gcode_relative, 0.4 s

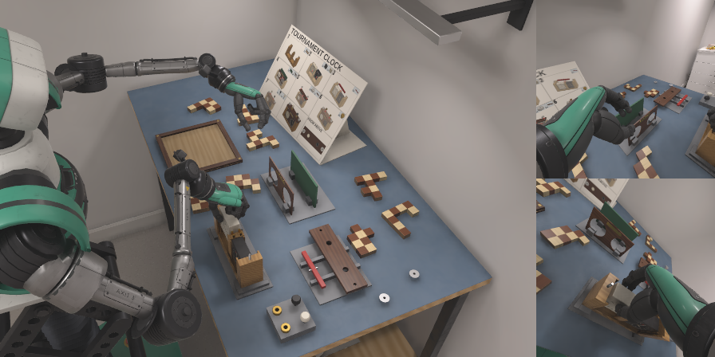R 434 3 112, -1 -5 -100, 100 0 -1, 27, tips 16 25 124, 24 67 125, 6 67 126, -10 42 56, -22 42 51. L 594 221 206, -5 -63 -77, -88 39 -26, 22, tips 15 -28 124, 24 -65 125, 7 -66 125, -10 -40 66, -22 -38 60. Base. Camera 197 -835 1096, 28 66 -70, 92 -39 0

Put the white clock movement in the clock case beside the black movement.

T1 G91 G1 X0.0 Y0.2 Z-26.1 A-0.1 B0.1 C0.0 S11.7
T2 G91 G1 X0.0 Y0.0 Z0.0 A0.0 B0.0 C0.0 S21.9
